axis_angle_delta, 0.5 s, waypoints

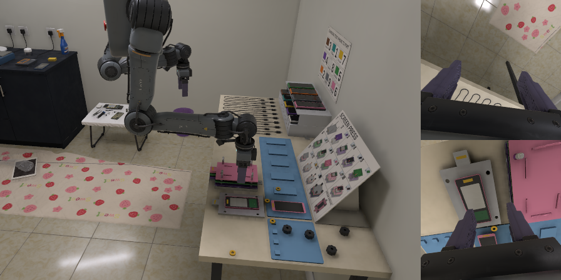R 330 -350 115, 0 -1 -100, 35 94 -1, 51. L 239 311 195, 0 0 -100, 0 100 0, 94. Base. Camera -54 -1219 828, 24 82 -52, 96 -27 3

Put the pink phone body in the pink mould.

right position: -1.9 -3.8 -2.2; rotation: 0.03 0.00 1.00 2.1; gripper: 7.3
left position: 0.0 0.0 -0.1
base: 0.0 0.0 0.0
